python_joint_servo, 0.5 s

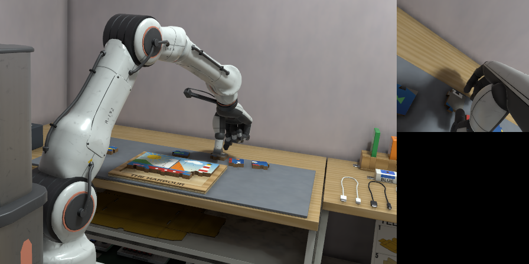R joints 15 27 83 3 38 -29, 774 -148 29, 1 0 -100, 100 -8 1, 28, tips 23 32 154, 23 101 157, 8 62 106, -14 57 94, -30 55 85. Torso joints 310. Base. Camera -592 -445 434, 93 27 -24, 29 -95 8
arm.servo_j([0.270, 0.479, 1.451, 0.053, 0.662, -0.510])
arm.gripper.move(0.028)
arm.move_thumb(0.023, 0.032, 0.154)
arm.move_index(0.023, 0.101, 0.157)
arm.move_middle(0.008, 0.062, 0.106)
arm.move_ring(-0.014, 0.057, 0.094)
arm.move_little(-0.030, 0.055, 0.085)
torso.move(0.310)
base.move(0.000, 0.000, 0.000)

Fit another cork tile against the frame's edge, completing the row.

arm.servo_j([0.269, 0.488, 1.467, 0.066, 0.630, -0.519])
arm.gripper.move(0.027)
arm.move_thumb(0.023, 0.035, 0.154)
arm.move_index(0.023, 0.100, 0.156)
arm.move_middle(0.008, 0.062, 0.105)
